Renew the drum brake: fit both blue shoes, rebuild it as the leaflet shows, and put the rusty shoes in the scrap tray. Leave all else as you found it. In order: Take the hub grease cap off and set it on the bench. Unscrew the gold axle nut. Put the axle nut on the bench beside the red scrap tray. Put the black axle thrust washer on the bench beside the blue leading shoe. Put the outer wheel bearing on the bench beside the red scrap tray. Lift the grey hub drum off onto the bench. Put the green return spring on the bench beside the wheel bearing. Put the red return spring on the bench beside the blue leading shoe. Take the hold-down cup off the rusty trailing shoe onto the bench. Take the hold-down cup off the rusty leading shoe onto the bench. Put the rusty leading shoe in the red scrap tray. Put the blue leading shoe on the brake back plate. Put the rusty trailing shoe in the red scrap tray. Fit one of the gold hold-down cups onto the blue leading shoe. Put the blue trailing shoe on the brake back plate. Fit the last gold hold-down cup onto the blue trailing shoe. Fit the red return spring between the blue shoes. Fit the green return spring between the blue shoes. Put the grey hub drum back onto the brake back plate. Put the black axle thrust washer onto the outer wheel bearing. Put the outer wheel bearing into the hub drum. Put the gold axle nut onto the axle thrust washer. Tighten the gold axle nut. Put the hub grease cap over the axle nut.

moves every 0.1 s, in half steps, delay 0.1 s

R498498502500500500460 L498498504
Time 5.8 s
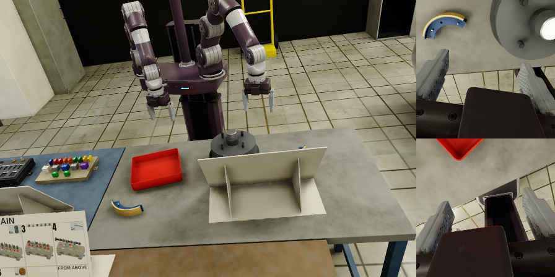C533 R420681581499600501405499533094e407567620 L527664545500600500406500534094e502564594

R500498504500500500460
R500496504500500500461
R500494504
L500498502
R498498502
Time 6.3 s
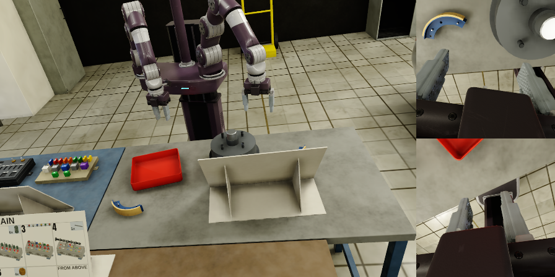C533 R420680581499600501406499533040e407567621 L527664545500600500406500534094e502564594

hold
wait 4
R498498504
R497498506
hold
hold
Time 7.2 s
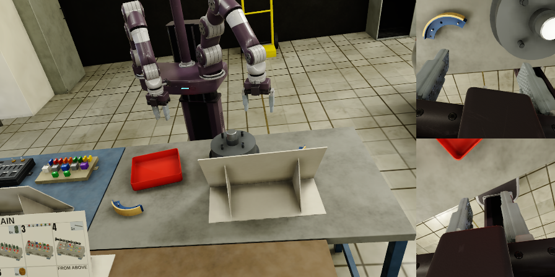C533 R419680581499600501406499533040e407567621 L527664545500600500406500534094e502564594

hold
B501503502
B503511507
B505522513
R506498499 B507533520
B508543526
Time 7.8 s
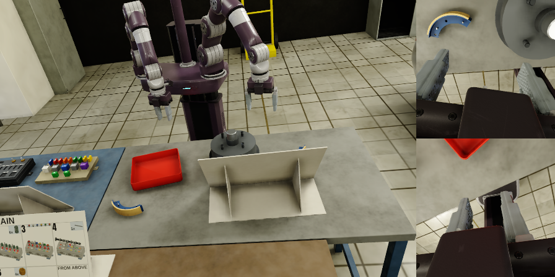C533 R424680579500600500405500531040e412567617 L532663545501600500405500532094e508564593

L508502499 B510550530
B511556533
B512559536
B512559536
B511559536
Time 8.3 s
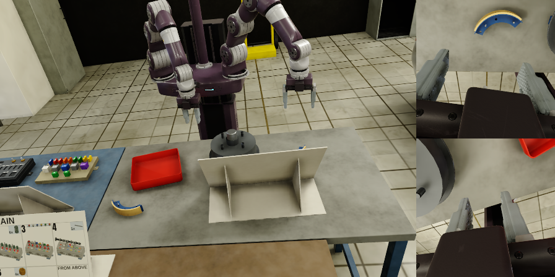C533 R464680561499600501402499518040e449567597 L576664542500600500402500520094e548564586

B510555533
B510549530
B509541525
B507532519
B504521512
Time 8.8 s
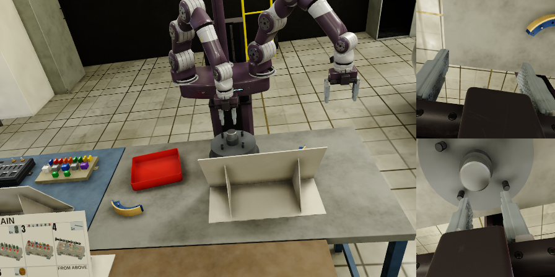C533 R497680552499600501400499508040e474567588 L611664545499600500400499509094e573563586

B502510506
hold
hold
hold
hold
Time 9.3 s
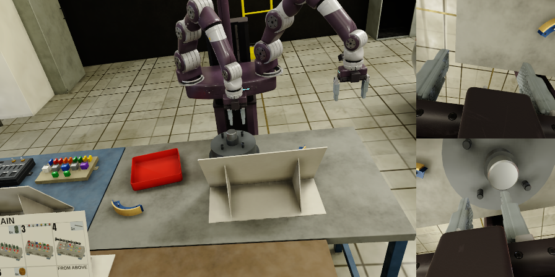C533 R504680551499600500400499506040e481567585 L617664546500600500400500507094e580563586

hold
hold
hold
hold
R485500492500510500500 L478500502500504500500
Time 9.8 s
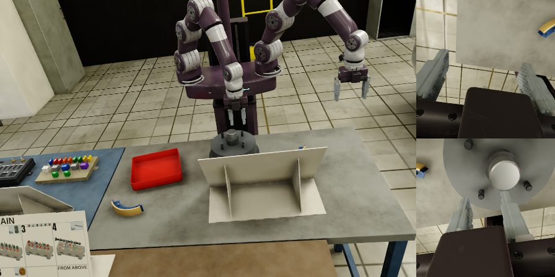C533 R504680550499600501400499506040e481567585 L618664546500600500400500507094e580564586

R472500479500520500500 L458504502500508500500
R461502470500528500500 L430506501500512500500
R453502465500534500500 L405508502500516500466
R448504462498536500500 L395510503500518500500
R448504460498536500500 L395512503500518500500
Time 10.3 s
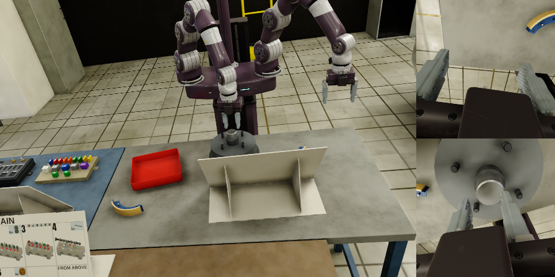C533 R497680544499600501403499525040e477568581 L604666545500600501401500516089e573561586

R450504460498538500500 L395512501500520502500
R452504461500538500500 L395512501500520502500
R450506460500536502500 L395510503500520502500
R450508460498536502500 L395510503500518502500
R450508462498536500500 L393510501500518502500
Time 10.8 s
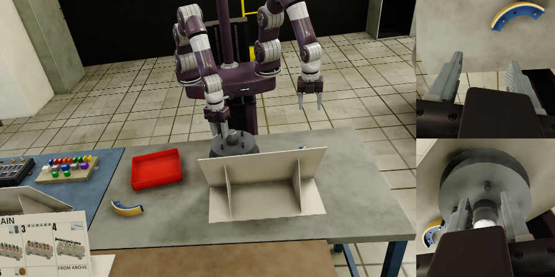C533 R482682532500600501420499560040e469572573 L573670545501600501406501535060e558558587

R450508462498538500500 L393512501500520504500
R450508460498536502500 L395512503500520504500
R452510461498536502500 L395512501498518502500
R452510461498536500500 L395512501500518502500
R450508462498536500500 L395512501500520504500
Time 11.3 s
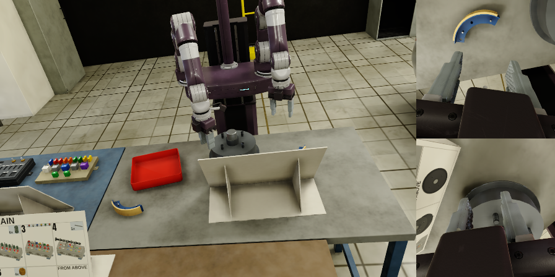C533 R471685522500600501442500582040e463576568 L548673545502600500413501549060e548558585

R450508460500538502500 L393512501500520504500
R452510461500538502500 L393512501500518502500
R452510461498536500500 L395512501500518502500
R452510463498536500500 L395512501500520504500
R452508463498536502500 L395512501500520504500
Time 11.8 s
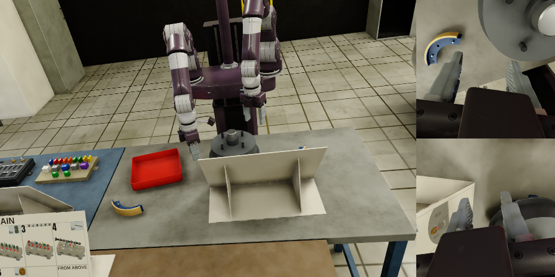C533 R457688510500600501474500597040e456583561 L520677545502600500423501563060e534562582

R454508463498536502500 L399510501500518504500
R461506468498530502500 L419508501500514502500
R470506477500524500500 L445506502500510502500
R485502488 L474502501
R496498496498504502500 L494500501
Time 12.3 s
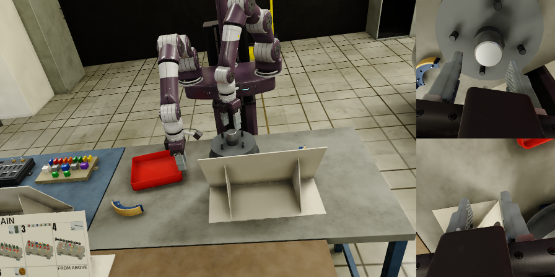C533 R446691501500600501504499600040e450590556 L497680545501600499433501574060e521567580

hold
L502498502
hold
hold
R504498502
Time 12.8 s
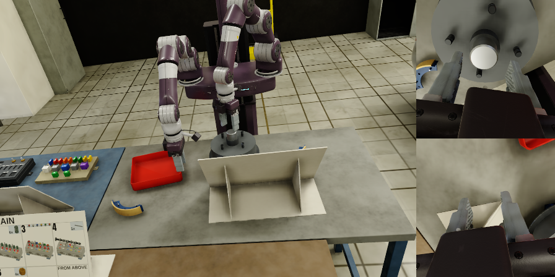C533 R445691500499600500506500600040e449591556 L496680545500600499433501574060e521567580

R506498503 L502496502
hold
L502498502
hold
hold
L504510502
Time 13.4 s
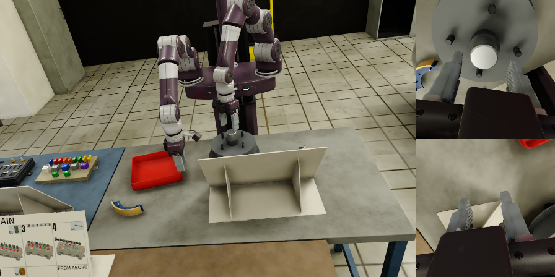C533 R446691500499600500506500600040e450591556 L496680545500600499433501574060e521567580

L508524505
L506540505
L504548504502500500500
L502540502
L502524502
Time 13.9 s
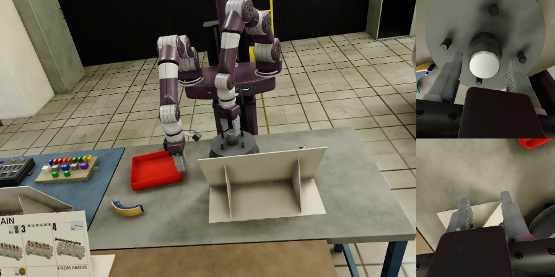C533 R446691500499600500506500600040e450591556 L496688546500600500433500575060e518572576

R502498502 L502510502
hold
hold
L500498502498500500460
L500498502498500500460
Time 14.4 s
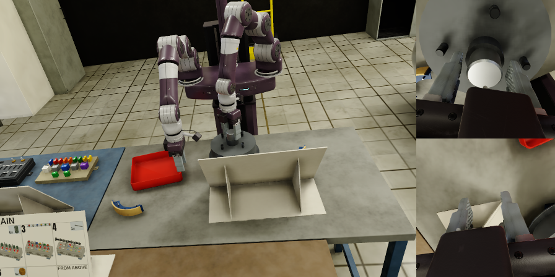C533 R446691500499600500506500600040e450591556 L496691545500600500433500575055e517574574

L500498502500500500460
L500498502500500500490
L500498504500500500490
L502498504500500500490
L502498502
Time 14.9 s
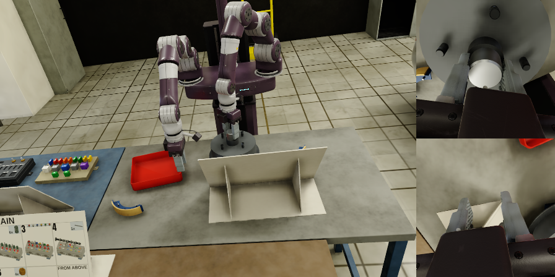C533 R446691500499600500506500600040e450591556 L496691546500600500433500575042e517574574

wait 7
L502498504
hold
hold
R509496509 L502486502
R518494518 L502474502
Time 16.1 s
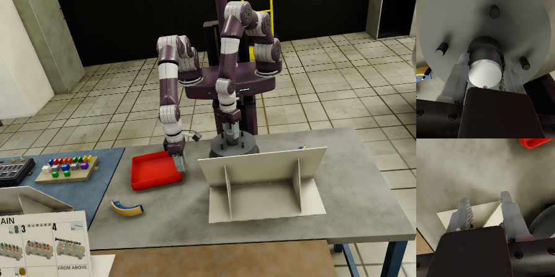C533 R446691500499600500506500600040e450590556 L496691546500600500433500574042e518573575

R533490532 L502462504
R546486541 L506456503
R553484548 L525460495
R555484550 L550470485
R557486550 L575492476
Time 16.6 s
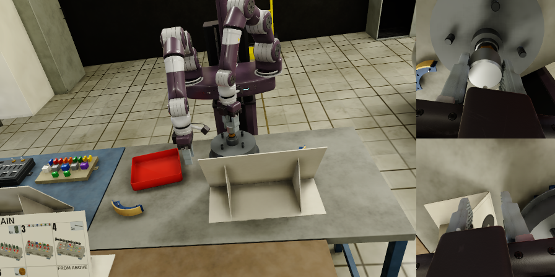C533 R455688509499600499506501600040e455584560 L498682545500600500433500574042e522568579

R557486548 L592514470
R557486550502500498500 L598526468
R557486550 L598528468
R555486552 L598528470
R555484552 L598528470
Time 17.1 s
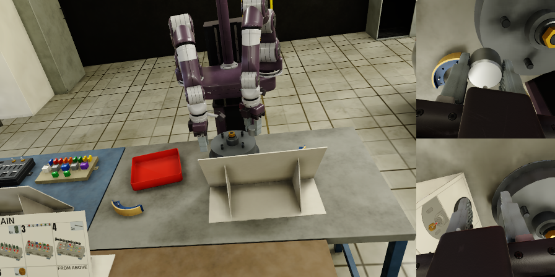C533 R471685523499600499506501600040e465574570 L524686536499600501433499574042e537570570

R557484552 L598530470
R557484550 L598530468
R555486550 L598530468
R555486550 L596530470
R553486550 L596528470
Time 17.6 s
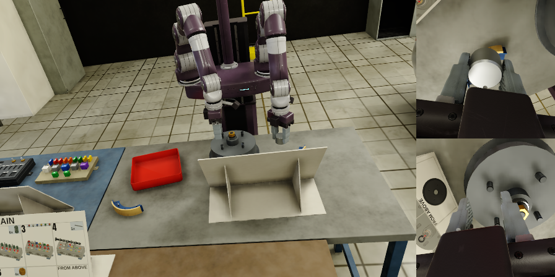C533 R485681535499600499506501600040e471570577 L548693528499600501433499574042e549576563

R549486547 L598528468
R537490534 L596530468
R522494522 L596530468
R509496511 L596528468
L596530468
